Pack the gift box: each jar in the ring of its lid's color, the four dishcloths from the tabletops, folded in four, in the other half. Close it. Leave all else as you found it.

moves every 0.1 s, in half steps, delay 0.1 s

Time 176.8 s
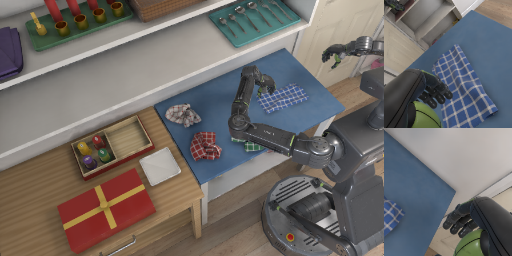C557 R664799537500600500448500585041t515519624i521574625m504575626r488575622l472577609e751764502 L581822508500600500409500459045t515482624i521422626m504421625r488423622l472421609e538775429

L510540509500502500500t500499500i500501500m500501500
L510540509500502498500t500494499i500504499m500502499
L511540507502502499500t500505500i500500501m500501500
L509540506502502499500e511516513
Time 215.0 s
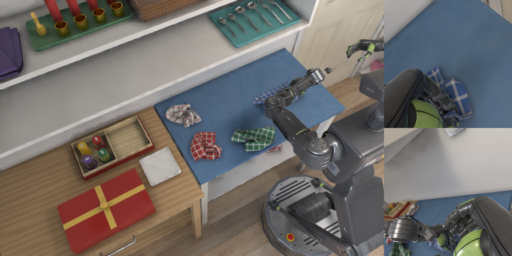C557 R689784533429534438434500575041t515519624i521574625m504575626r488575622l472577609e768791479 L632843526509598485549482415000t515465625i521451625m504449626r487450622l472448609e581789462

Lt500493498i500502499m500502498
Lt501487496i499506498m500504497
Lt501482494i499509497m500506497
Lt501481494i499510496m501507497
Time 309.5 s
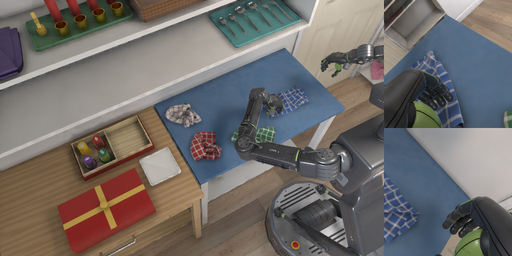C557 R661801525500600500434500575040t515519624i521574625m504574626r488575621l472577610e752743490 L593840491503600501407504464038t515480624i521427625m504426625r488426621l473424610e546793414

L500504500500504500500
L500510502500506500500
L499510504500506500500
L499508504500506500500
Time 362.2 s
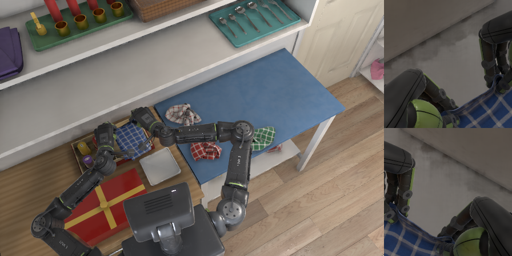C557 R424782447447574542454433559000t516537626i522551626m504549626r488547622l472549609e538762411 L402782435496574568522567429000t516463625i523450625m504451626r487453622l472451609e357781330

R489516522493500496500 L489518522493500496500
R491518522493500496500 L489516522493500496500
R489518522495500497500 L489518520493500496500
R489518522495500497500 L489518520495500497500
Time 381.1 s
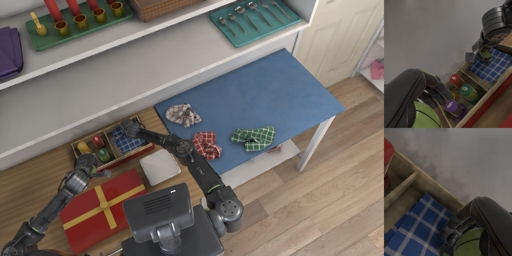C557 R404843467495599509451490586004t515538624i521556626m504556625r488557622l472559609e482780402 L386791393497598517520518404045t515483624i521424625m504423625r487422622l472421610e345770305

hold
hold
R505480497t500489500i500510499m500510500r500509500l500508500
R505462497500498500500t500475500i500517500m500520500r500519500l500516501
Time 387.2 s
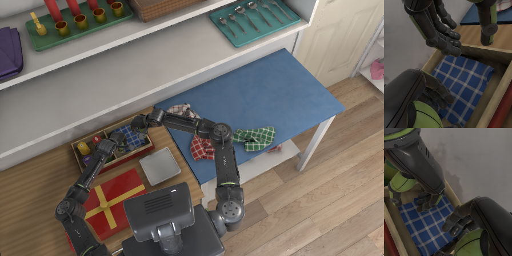C557 R424824454494600501413495549030t515525625i521569625m504570625r488570622l472572609e518768413 L400837443500600504497504400030t515476624i521430625m504431625r488430622l472428610e373788345

L501510496
L501510496
L500506498
hold
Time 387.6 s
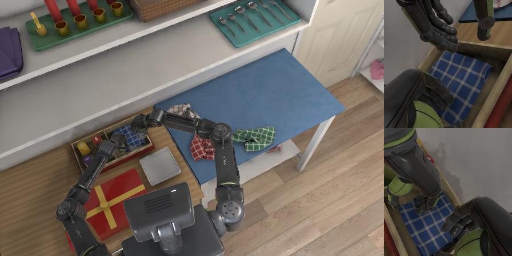C557 R424824454494600501413495549030t515525625i521569625m504570625r488570622l472572609e518768413 L400840443500600504497504400030t515476624i521430625m504431625r488430622l472428610e373789345

L500498498
L500498498
hold
L500500498
L500504498
L500508498
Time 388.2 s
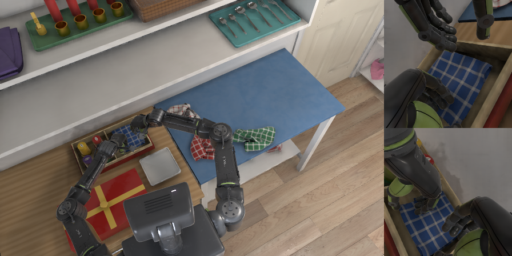C557 R424824454494600501413495549030t515525625i521569625m504570625r488570622l472572609e518768413 L400840443500600504497504400030t515476624i521430625m504431625r488430622l472428610e373790345

L500510498
L501510496
L501510496
L500510498
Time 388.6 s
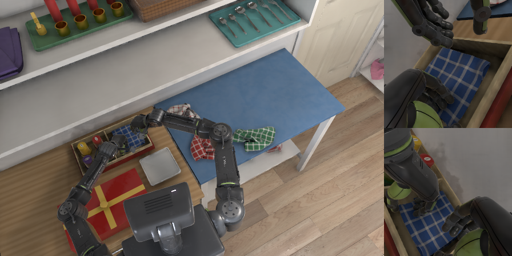C557 R424824454494600500413495549030t515525625i521569625m504570625r488570622l472572609e518768413 L400843443500600504497504400030t515476624i521430625m504431625r488430622l472428610e374791345

L500510498
L500508498
L500498498
hold
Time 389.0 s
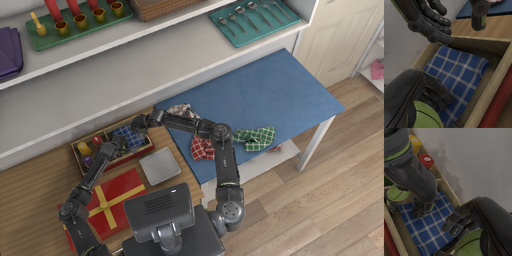C557 R424824454494600501413494549030t515525625i521569625m504570625r488570622l472572609e518768413 L400844443500600505497505400030t515476624i521430625m504431625r488430622l472428610e374792345

L500498498
hold
Lm499499500
hold
Lt500495500i500504500m500504500r500505500l500504500
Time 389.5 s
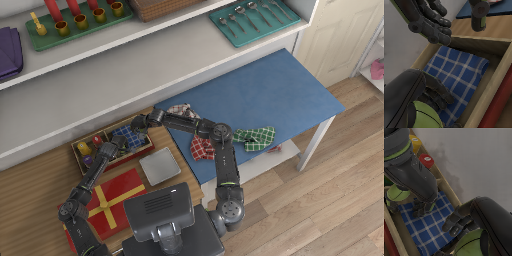C557 R424824454494600500413495549030t515525625i521569625m504570625r488570622l472572609e518768413 L400844443500600504497504400030t515476624i521430625m504431625r488430622l472428610e374792345

hold
Li500505500m500504500r500506500l500505500
Lt500496500i500505500m500505500r500506500l500505500
Lt500496500i500505500r500506500l500506500
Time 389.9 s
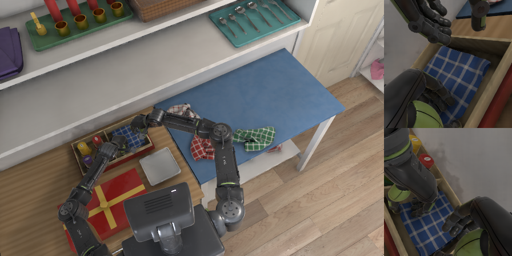C557 R424824454494600501413495549030t515525625i521569625m504570625r488570622l472572609e518768413 L400844443500600504497504400021t515471624i521435625m504435625r487436622l472432610e374792345

Li500505500m500505500r500506500l500506499
Lt500496500i500505500m500505500r500506500l500506499
Lt500496500i500505500m500505500r500506500l500506500
L501500496t500496500i500505500m500505500r500506500
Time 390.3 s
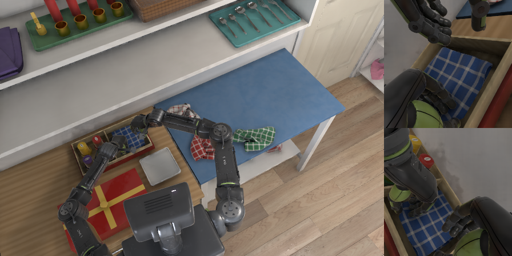C557 R424824454494600501413495549030t515525625i521569625m504570625r488570622l472572609e518768413 L400844443500600504497504400011t515467624i521441626m504441625r487443622l472440609e374791345

Lt500496500i500506500m500505500r500506500l501505500
Lt500495500i500506500m500505500r500506500l501506500
Lt500495500i500506500m500505500r500506499l500506500
Lt499495500i500507499m500505500l500505500
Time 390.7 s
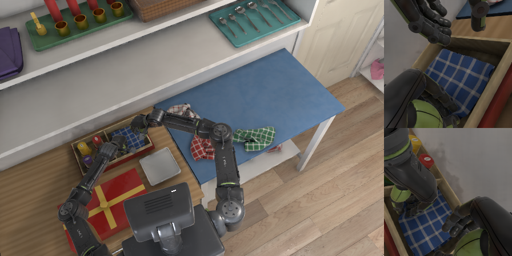C557 R424824454494600501413495549030t515525625i521569625m504570625r488570622l472572609e518768413 L400844443500600505497505400002t516463625i521446626m504446626r487450622l473446609e374792345

Lt499493499i500507498m500506499l500504500
Lt499495499m500507499
L500500498t500491497m501503498
Lt501485495i499508497m501504498
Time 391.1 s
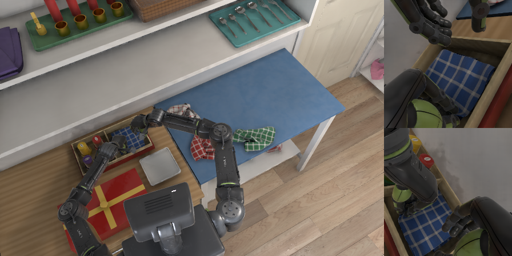C557 R424824454494600501413495549030t515525625i521569625m504570625r488570622l472572609e518768413 L400843443500600505497505400000t515464626i522450626m503449626r487453621l472451610e374791345

Lt502479493i498510496m501505497
L499500496t502479493i498510496
hold
hold
hold
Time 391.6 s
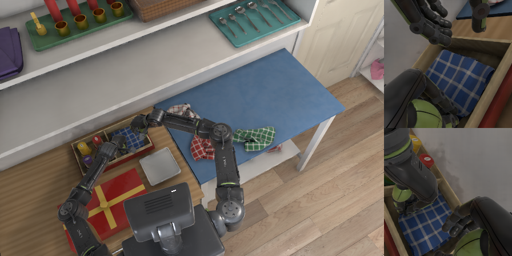C557 R424824454494600501413495549030t515525625i521569625m504570625r488570622l472572609e518768413 L400843443500600504497504400000t514462625i520451625m504449626r487453621l472451610e374791345

L500500498
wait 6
L500500498
hold
hold
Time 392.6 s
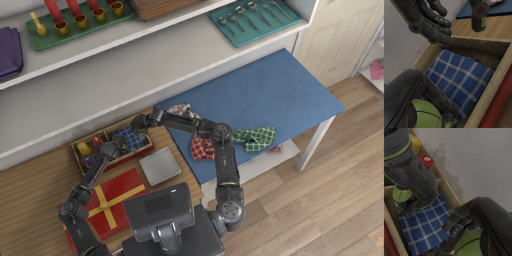C557 R424824454494600501413495549030t515525625i521569625m504570625r488570622l472572609e518768413 L400844443500600504497504400000t513460625i520454624m504449626r487453621l472451610e374791345

L499492498502500500500
L499484498504498501500
L499478498508498500500
L499478498508498500500
L500480498506498499500
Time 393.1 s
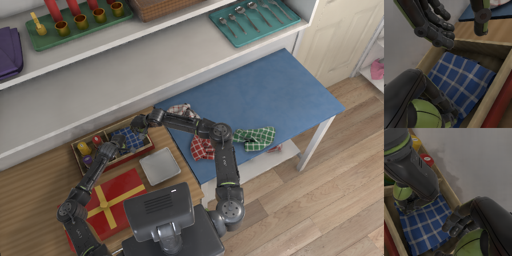C557 R424824454494600500413495549030t515525625i521569625m504570625r488570622l472572609e518768413 L400841443500600507498507400000t512460625i520454624m504449626r487453621l472451610e373791344

L500478500506496499500
L500480500506496499500
L500484500506498501500
L500490498
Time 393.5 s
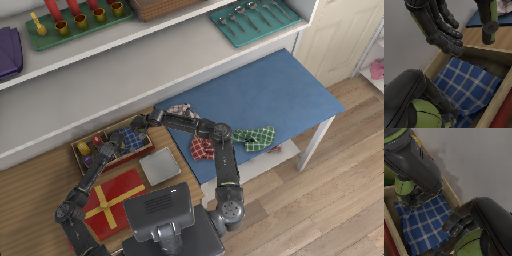C557 R424824454494600501413495549030t515525625i521569625m504570625r488570622l472572609e518768413 L399838444500599512500512401000t512460625i520454624m504449626r487453621l472451610e371791342

L499494498502500500500
hold
hold
hold
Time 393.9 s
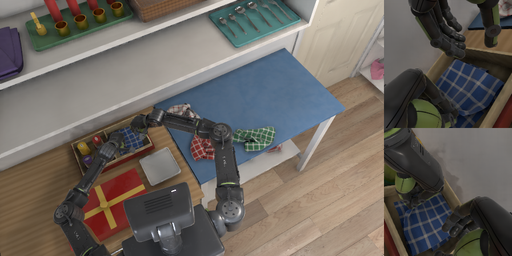C557 R424824454494600501413495549030t515525625i521569625m504570625r488570622l472572609e518768413 L399836444499599514501514401000t512459625i520454624m504449626r487453621l472451610e371791342

hold
hold
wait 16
R511488496497504503500 L503480497504496501500
R524478493494510507500 L506462493506492499500
